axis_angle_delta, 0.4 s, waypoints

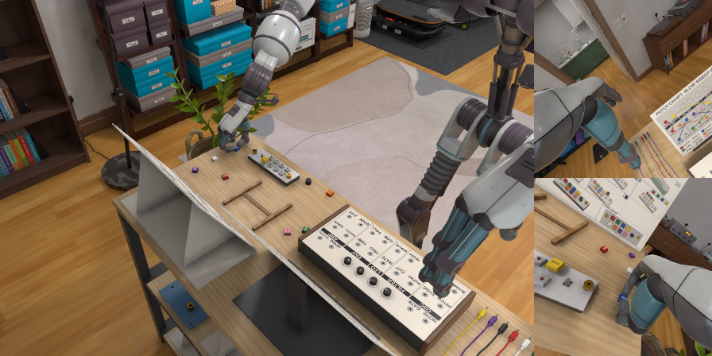R 659 -438 3, 0 0 -100, 99 10 0, 3, tips 24 40 133, 27 73 135, 9 54 91. L 771 488 483, 0 0 -100, -100 0 0, 119, tips 22 14 152, 30 -130 154, 6 -130 154. Base. Camera 1186 668 936, -38 -65 -66, -86 52 -1

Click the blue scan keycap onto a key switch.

right position: -0.1 0.2 1.2; rotation: -0.26 -0.49 -0.83 0.2; gripper: 0.0; thumb: 0.1 0.7 -0.3; index: 0.1 -0.7 -0.3; middle: 0.0 -0.1 -0.6
left position: 0.0 0.0 0.0
base: 0.0 0.0 0.0
